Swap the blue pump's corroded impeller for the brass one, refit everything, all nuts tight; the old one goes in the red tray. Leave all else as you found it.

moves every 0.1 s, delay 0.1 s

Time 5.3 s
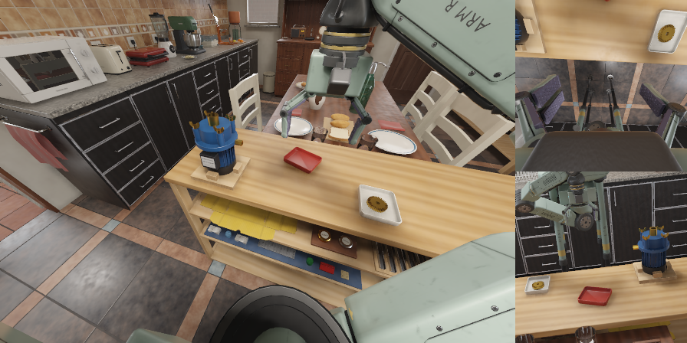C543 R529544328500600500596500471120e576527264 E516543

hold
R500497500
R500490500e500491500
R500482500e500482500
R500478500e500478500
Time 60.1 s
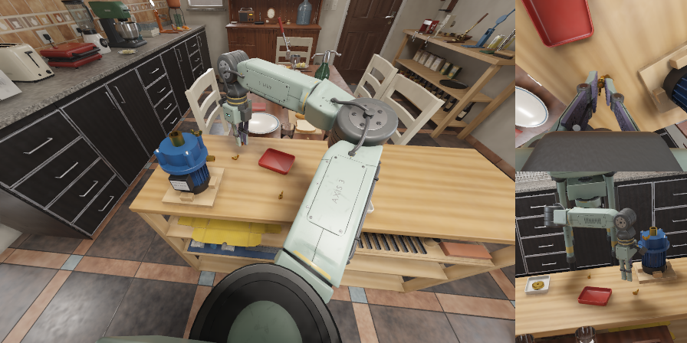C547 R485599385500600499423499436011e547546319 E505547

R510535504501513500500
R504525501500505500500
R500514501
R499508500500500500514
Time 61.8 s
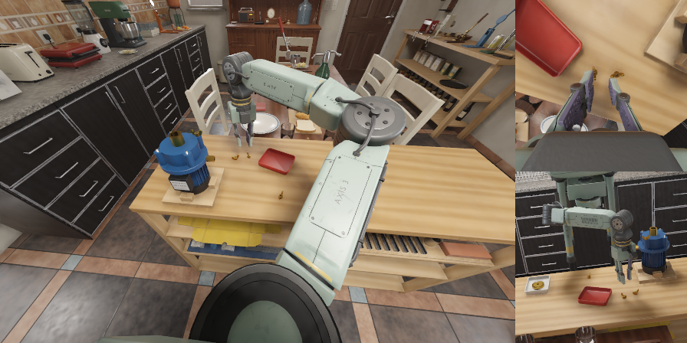C547 R482590381500600501401500489026e545539317 E505547

R474452478499553500500e486482499
R473452477499554500500e483481500
R472452476500555500500e482482500
R471455475500555500500e481483501
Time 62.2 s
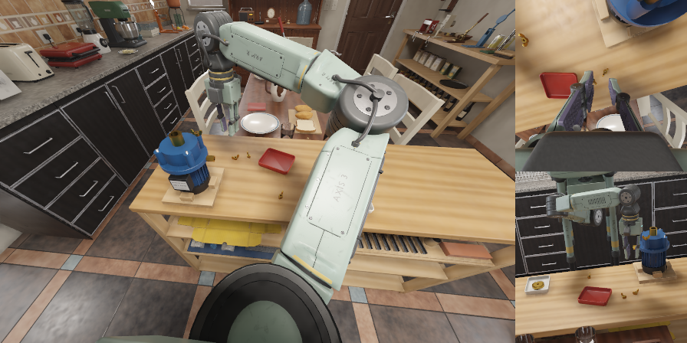C547 R471569372500600501422500563026e539531316 E505547

R470462474499554500500e479485502
R468474474499549500500e480487502
R469485474499543500500e483492503
R476493479500533500500e488493501
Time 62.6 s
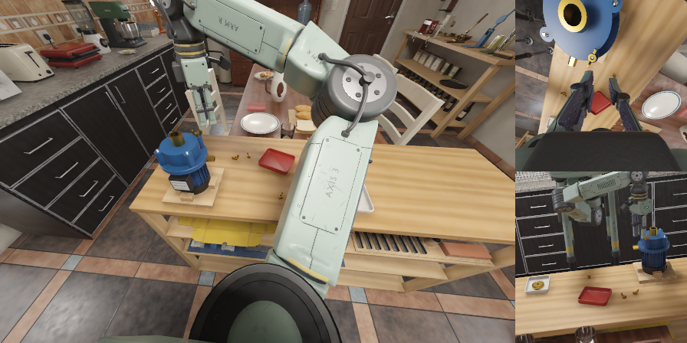C547 R458557361500600500482500598026e531526317 E505547

R484498486500521500500
R492500493500510500500
hold
hold
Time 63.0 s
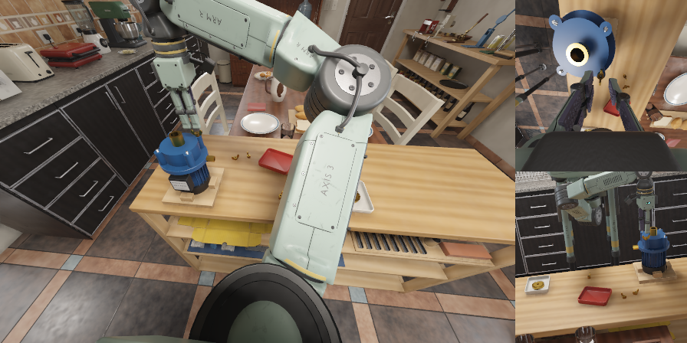C547 R454556357500600500502500600026e529524317 E505547

hold
R500508501499502501500
R500515500499505501500
R500518500500505500500
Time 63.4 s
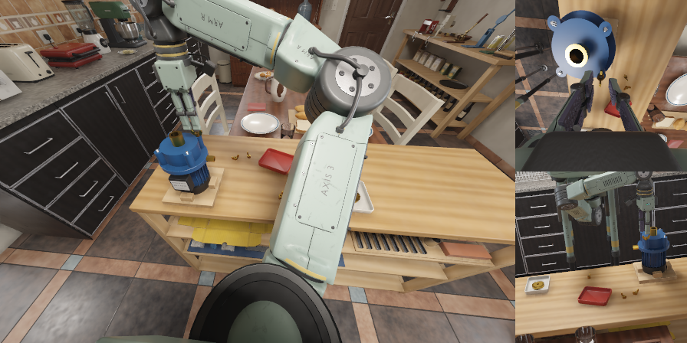C547 R454560357500600499505501600026e530525317 E505547

R500515500500504500500
R500512500500503500500
R501508501
hold
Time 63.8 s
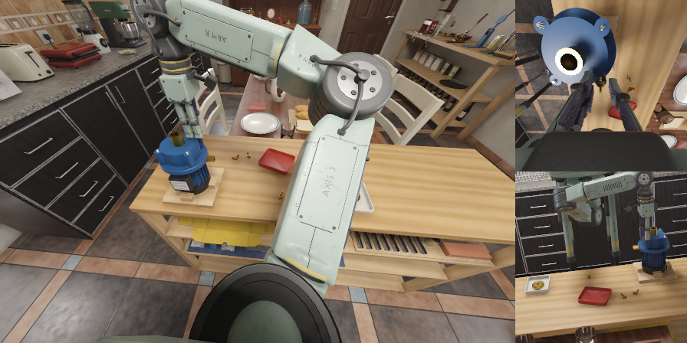C547 R454565357500600500509500600026e531526317 E505547

hold
R499500499500499500474
hold
R500500500500500500500
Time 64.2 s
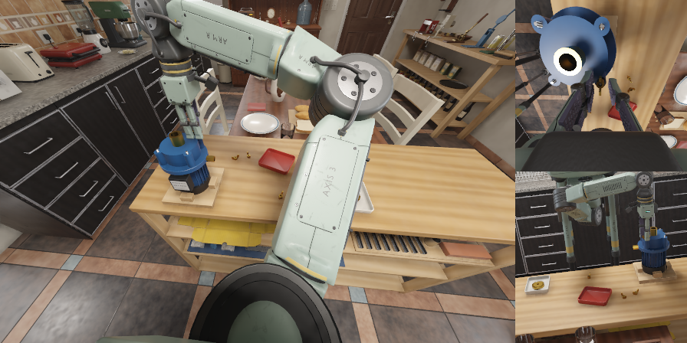C547 R454565357500600500508500600019e531526317 E505547

hold
hold
hold
hold
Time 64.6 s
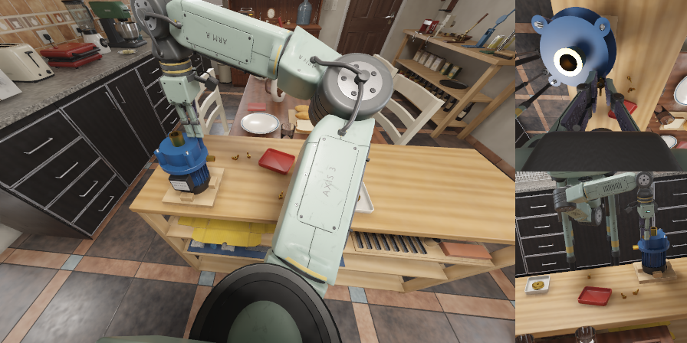C547 R454565357500600500509500600012e531526317 E505547

hold
hold
hold
R500500500500477500500
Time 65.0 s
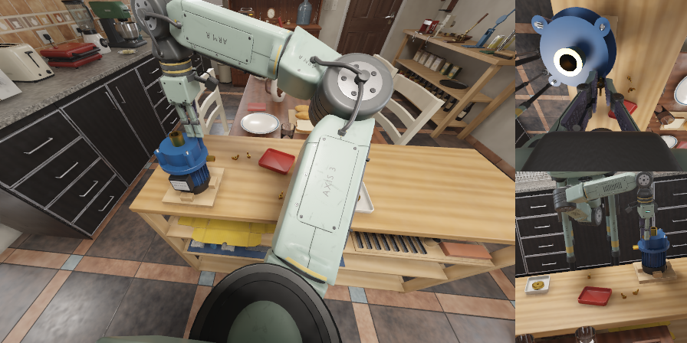C547 R454565357500600500509500600011e532526317 E505547

R500500500500454500500
R500500500500444500500e498522514
R500500500500443500500
R500500500500443500500
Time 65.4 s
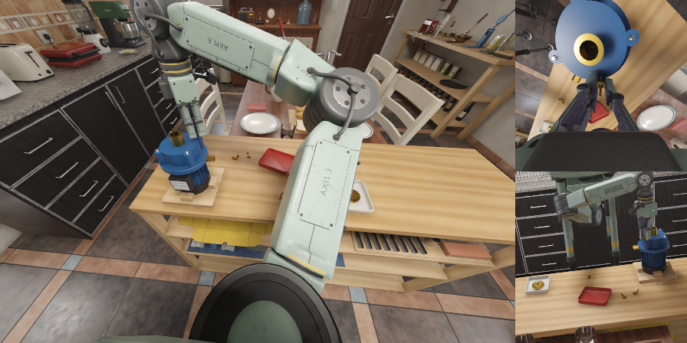C547 R454565357500600500440500580011e531534322 E505547

R500500500500442500500
R500500501500443500500e498508505
R500500501500446500525
R500500501500466500500
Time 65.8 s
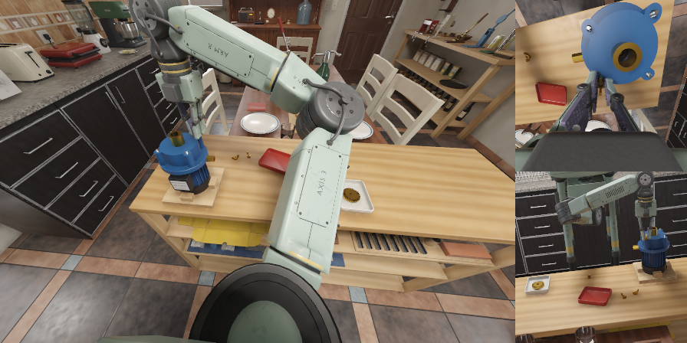C547 R454565357501600500401501511012e530539325 E505547

hold
R500500500500498500500
hold
hold
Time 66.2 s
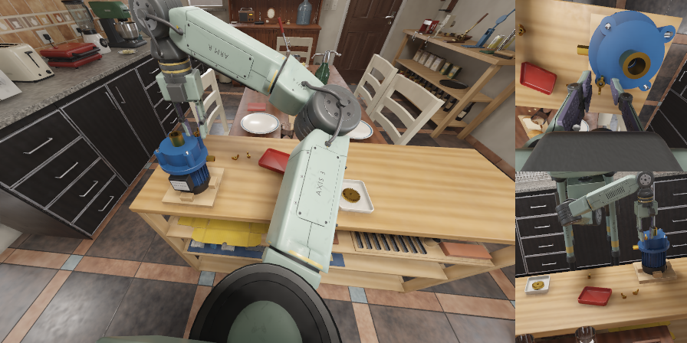C547 R454565357501600500400501500037e530540325 E505547

R501500498
R508498488
R516495480e520495489
R522496485e524490484
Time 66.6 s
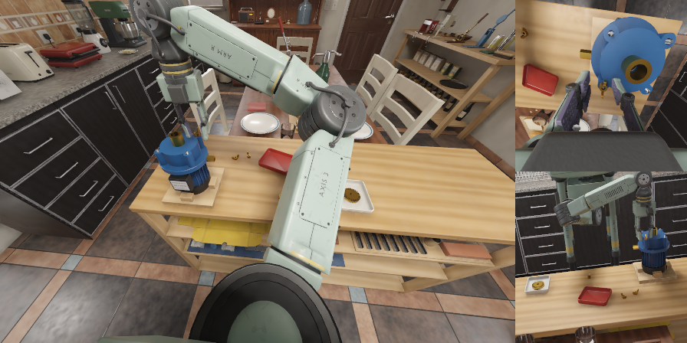C547 R457564352501600500400501500037e534539323 E505547

R523498496e522489483
R520500509499500500500e514494489
R514500518
R507500524
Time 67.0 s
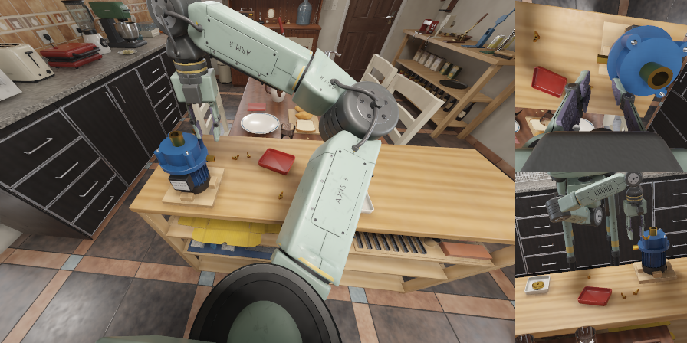C547 R464563353500600500400500500037e540536319 E505547

R499501523
R489501518
R481500511
R476499503
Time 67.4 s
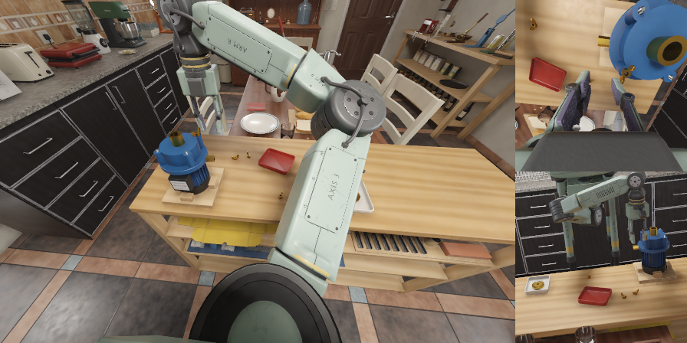C547 R461564362501600499400501500036e534536322 E505547

R476500495
R483500485
R493500479
R502499476
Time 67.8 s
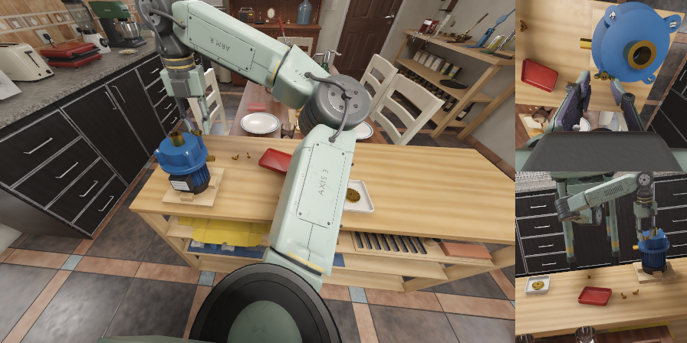C547 R455564357501600500400501500036e531535322 E505547

R507500477
R515500485
R522500495
R523500505
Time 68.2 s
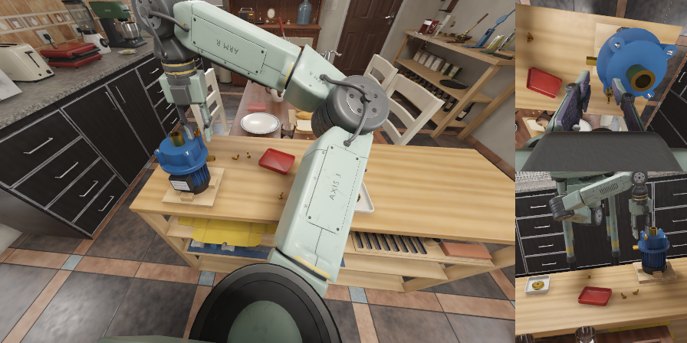C547 R459564351500600500400500500037e536534320 E505547

R519500514
R511500521
R503500523
R493500520
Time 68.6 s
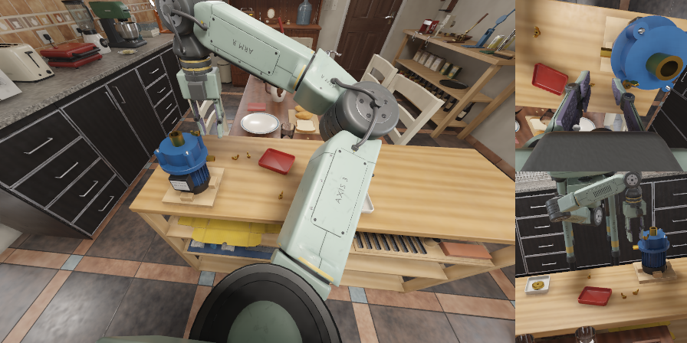C547 R465563358500600499400500500037e539536319 E505547

R485500515
R477500508e480501510
R476501500
R481501489
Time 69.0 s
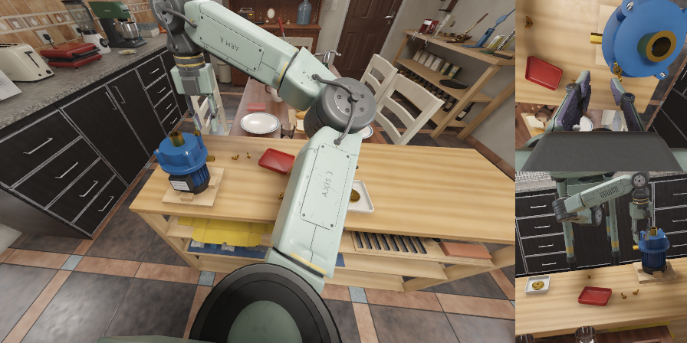C547 R458564362501600499400501500036e531536323 E505547

R489500481
R497499476
R503499476
R512500482
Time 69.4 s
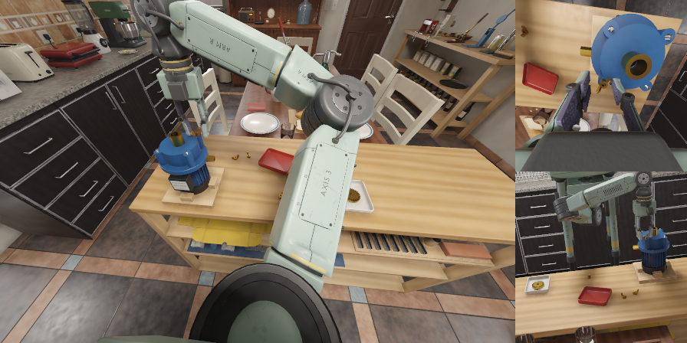C547 R455564354500600500400500500037e533535322 E505547

R520500490
R524500501
R522500508
R514500516
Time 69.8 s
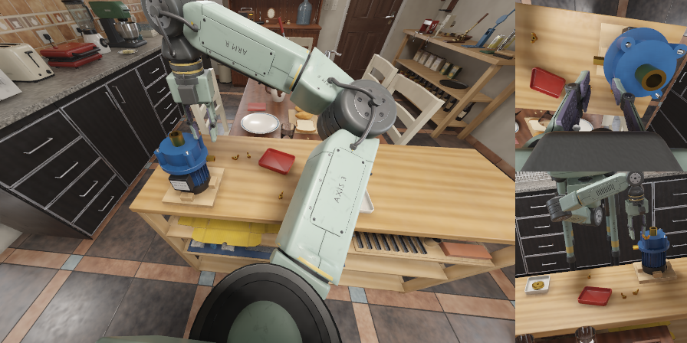C547 R464564352500600500400500500037e540536318 E505547

R505500522
R497501524
R490501522
R482500512
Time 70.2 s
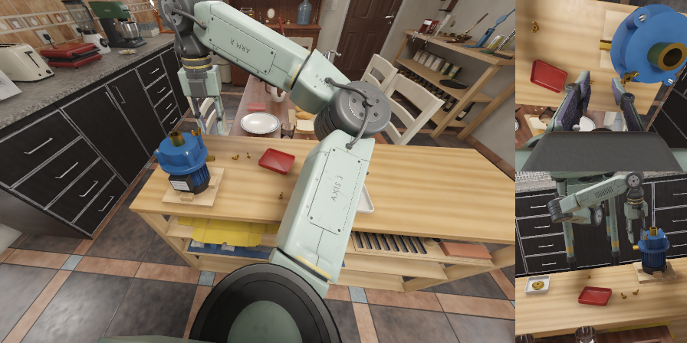C547 R463564362500600499400500500036e536536321 E505547

R477499503
R479500492
R484500483
R492500478e502500499
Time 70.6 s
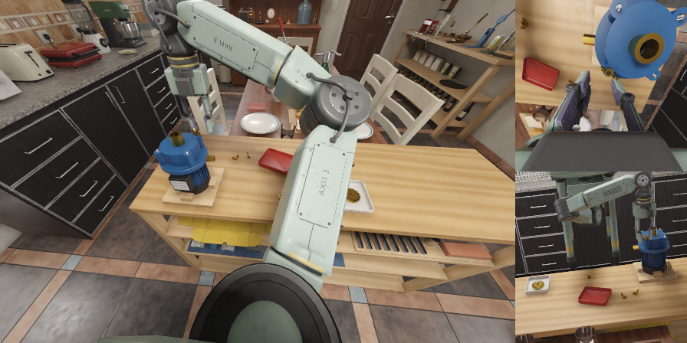C547 R455564359501600500400501500036e531535323 E505547

R499499477e507501497
R508500480e514502495
R517500486
R523500494
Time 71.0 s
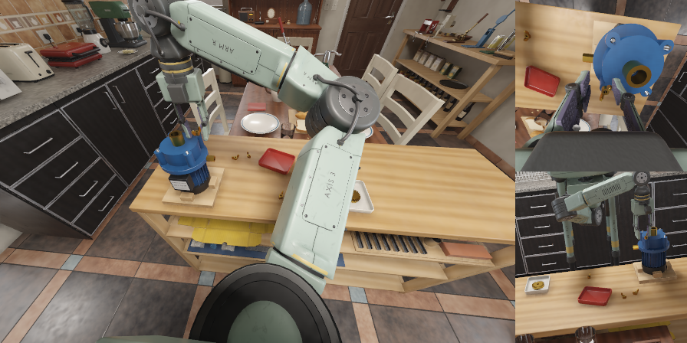C547 R458564352500600500400500500037e536536321 E505547

R524500503
R518500513
R509500521
R500500524
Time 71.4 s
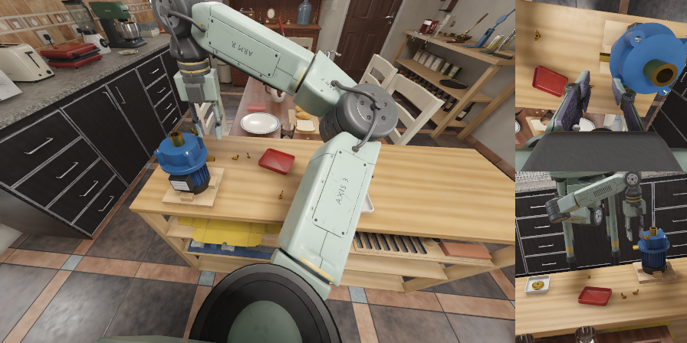C547 R465564356500600500400500500037e540537319 E505547

R495500523
R486500515
R478500507
R476500497
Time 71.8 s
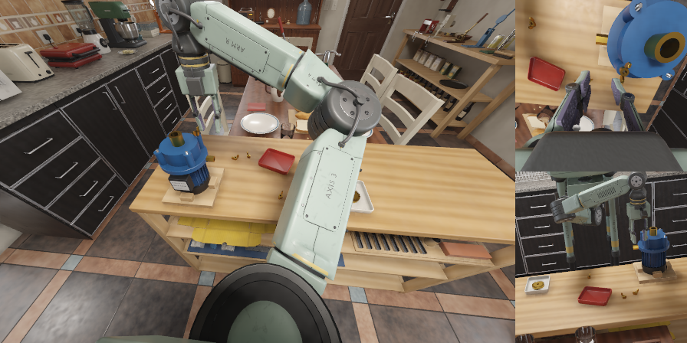C547 R460564362501600499400501500036e533536322 E505547

R479500489
R488500481
R497500478
R506500479
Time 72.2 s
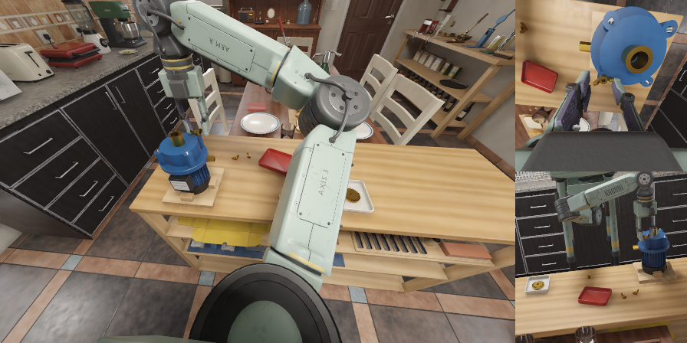C547 R455564356501600500400501500037e532535322 E505547

R510500485
R501500495
R489501505
R488501512
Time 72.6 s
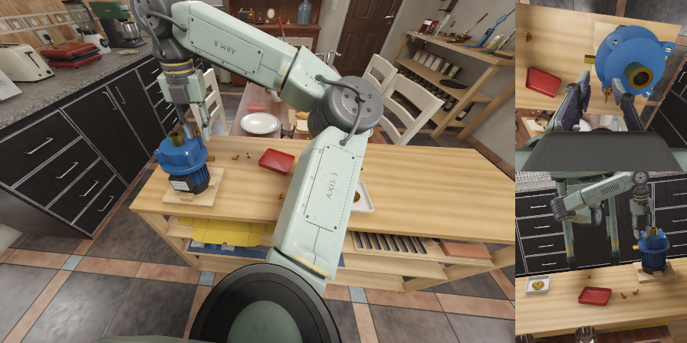C547 R455564353500600500400500500037e533535322 E505547

R495501513e491504506
R501500509
hold
hold
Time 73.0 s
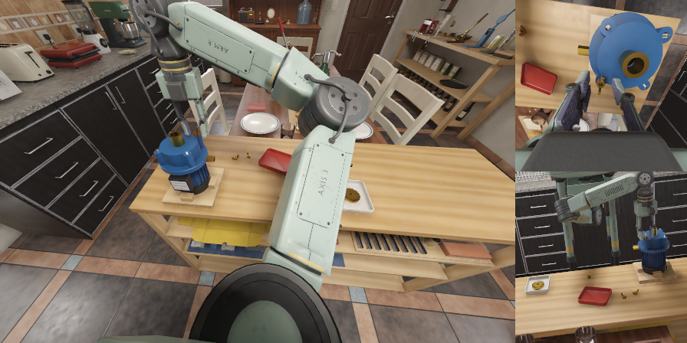C547 R454564357500600499400500500037e530536323 E505547

R500500499500500500464
R500500500
hold
hold
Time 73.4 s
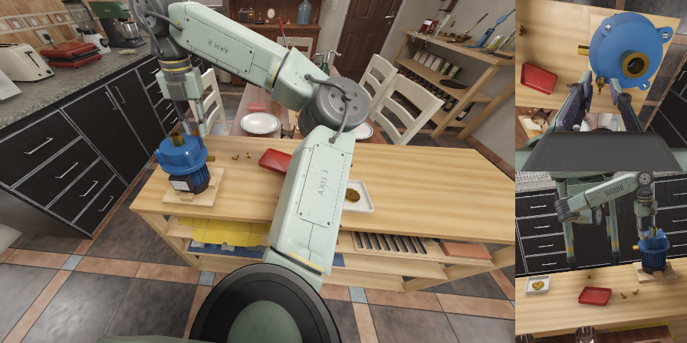C547 R454564357500600499400500500021e530536323 E505547

hold
hold
hold
hold
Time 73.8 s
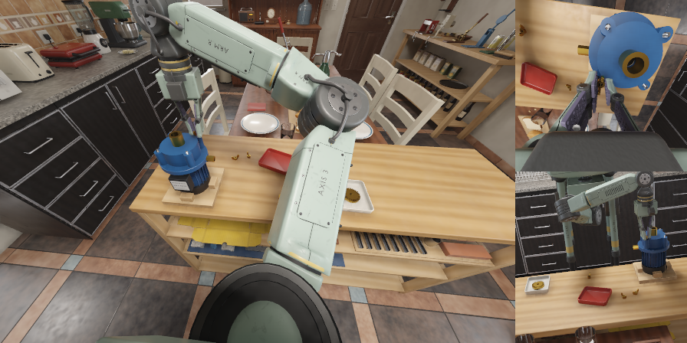C547 R454564357500600499400500500012e530536323 E505547

hold
R500498500
R500496500
hold
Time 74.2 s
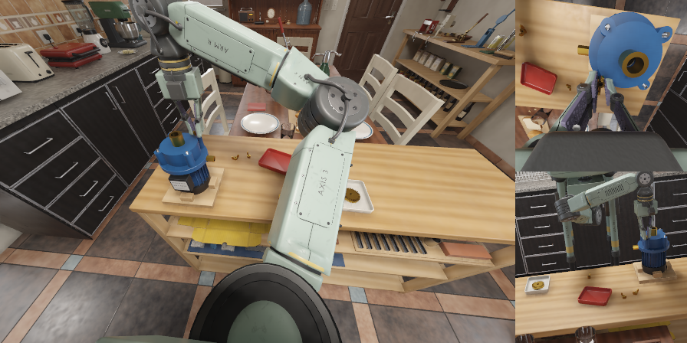C547 R454563357500600499400500500011e530535323 E505547

hold
hold
R502488501
R506480503
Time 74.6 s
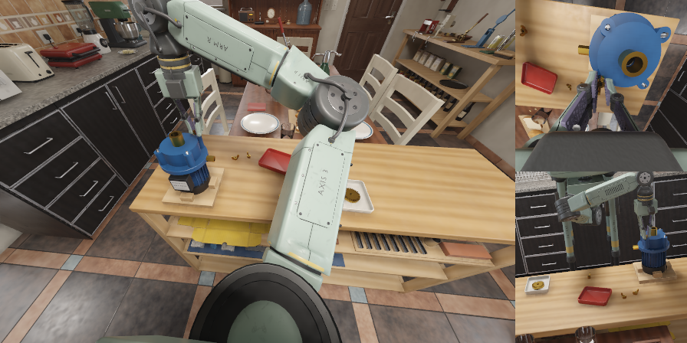C547 R454562357500600499400500500011e530535323 E505547

R521492510
R537516517
R541537519
R537547517e533521492
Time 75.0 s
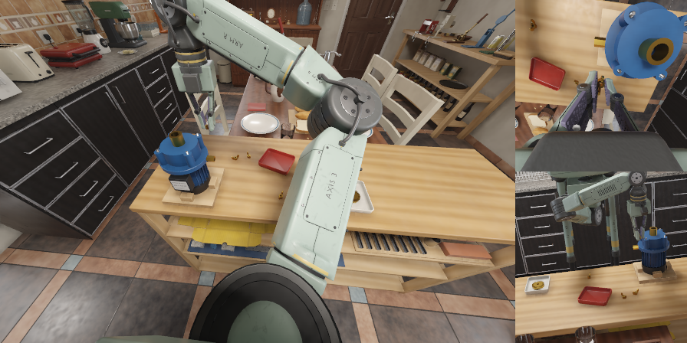C547 R464563362500600500400500500011e535536321 E505547

R532550515e530516489
R532551515
R530553514
R525555512
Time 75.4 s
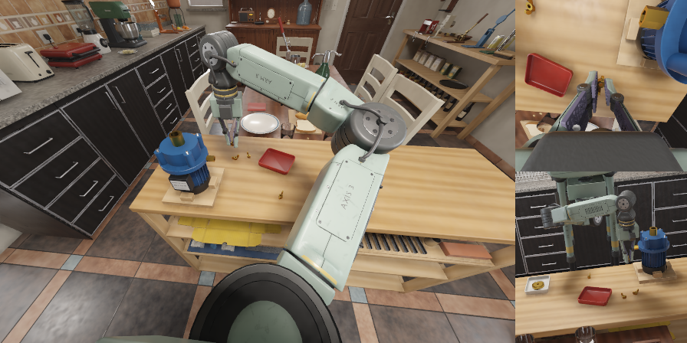C547 R480588369500600499400500500011e550548317 E505547

R515553507
R506551503
R501540500
R500529500
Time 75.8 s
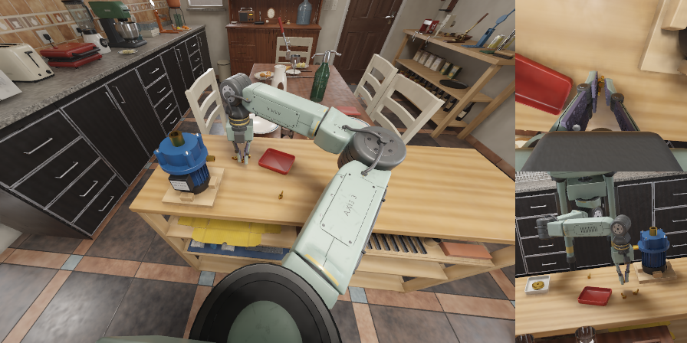C547 R484607371500600499400500500011e554556316 E505547

R500516500
R500508499500500500515
hold
hold
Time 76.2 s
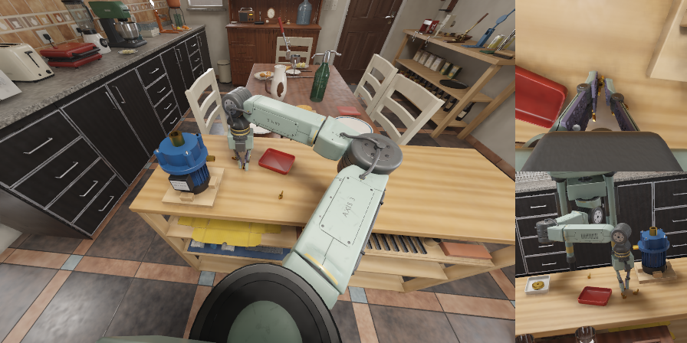C547 R484613371500600499400500500015e555560317 E505547

hold
hold
hold
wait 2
R500488500
